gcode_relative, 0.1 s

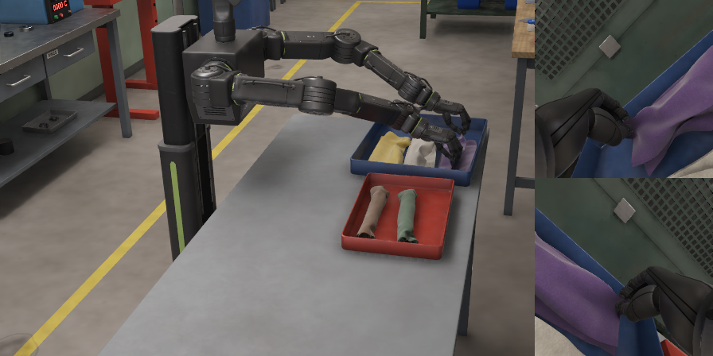R 731 -27 870, 39 -2 -92, 92 -6 39, 0, tips 13 37 103, 17 49 106, 4 47 104, -11 42 102, -23 45 92. L 744 180 869, 39 -2 -92, -92 6 -40, 0, tips 13 -36 102, 18 -48 105, 3 -47 104, -11 -43 102, -23 -45 92. Base. Camera 805 -2048 1757, -27 86 -43, 96 28 -5

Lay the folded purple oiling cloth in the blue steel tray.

T1 G91 G1 X3.4 Y-0.6 Z-1.3 A-0.1 B-0.2 C0.0 S0.0
T2 G91 G1 X3.1 Y0.1 Z-1.4
